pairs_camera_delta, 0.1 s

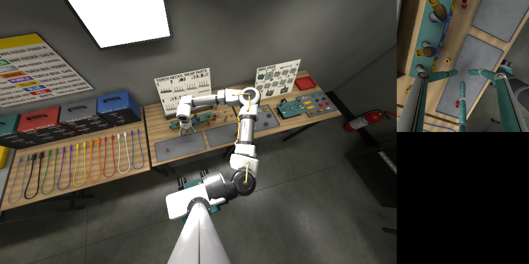R -84 5 1030, 0 40 92, 16 91 -39, 30, tips 0 -21 199, 18 11 200, -18 10 199. Base. Camera 1079, 0 -40 -92

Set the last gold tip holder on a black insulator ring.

position x=-14 y=-15 z=+55 rotation rx=-0.2 ry=-1.7 rz=-2.9 grip=-1 thumb thumb_x=+0 thumb_y=+0 thumb_z=+0 index index_x=+0 index_y=+0 index_z=+0 middle middle_x=+0 middle_y=+0 middle_z=+0 | base forward=+0 left=+0 turn_left=+0.0
